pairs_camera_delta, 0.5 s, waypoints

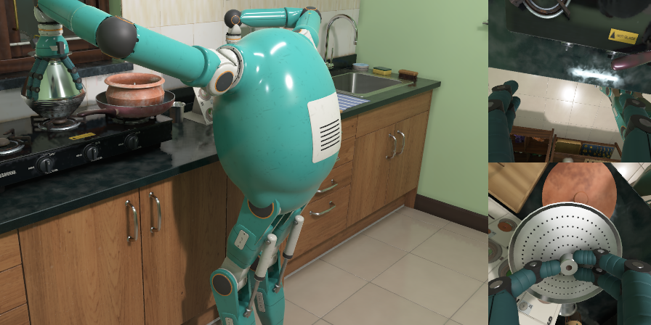R -44 -328 2171, -2 93 36, -2 36 -93, 13, tips 0 -18 130, 12 12 131, -12 12 131. L -511 -199 1491, -3 93 36, 59 -27 76, 126, tips 0 75 145, 12 -74 147, -12 -74 147. Base. Camera 661, 3 -93 -36

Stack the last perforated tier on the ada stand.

R: position x=-146 y=-19 z=-144 rotation rx=+0.4 ry=-7.3 rz=-2.6 grip=-13 thumb thumb_x=+0 thumb_y=+17 thumb_z=-10 index index_x=+0 index_y=-15 index_z=-9 middle middle_x=+0 middle_y=-15 middle_z=-10 | L: position x=+0 y=+0 z=+0 rotation rx=+0.1 ry=+0.0 rz=+0.0 | base forward=+0 left=+0 turn_left=+0.0
